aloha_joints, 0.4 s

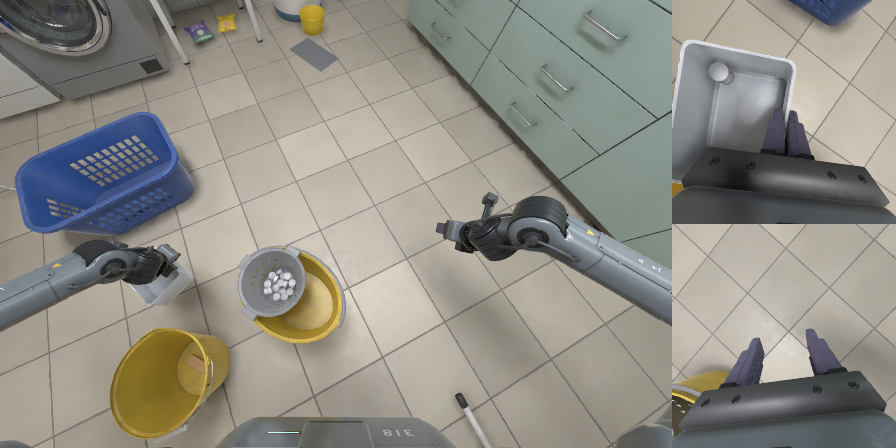R joints 56 68 -74 121 -68 -40 -36, 448 -330 448, 42 -8 -91, -20 -98 0, 60. L joints 75 79 -116 106 -41 -38 -19, 385 522 346, 28 33 -90, 79 -62 2, 8. Torso joints 69. Base. Head 0 69. Camera 216 0 1096, 36 0 -93, 0 -100 0
[1.301, 1.372, -2.031, 1.851, -0.715, -0.657, -0.327, 0.08, 0.975, 1.183, -1.284, 2.115, -1.182, -0.696, -0.622, 0.64, 0.069, 0.000, 0.000, 0.000, 0.001, 1.201]

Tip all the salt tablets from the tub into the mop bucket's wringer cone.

[1.453, 1.314, -1.958, 2.000, -1.109, -0.561, 0.090, 0.00, 0.977, 1.183, -1.283, 2.116, -1.186, -0.695, -0.619, 0.64, 0.068, 0.000, 0.000, 0.000, 0.001, 1.200]
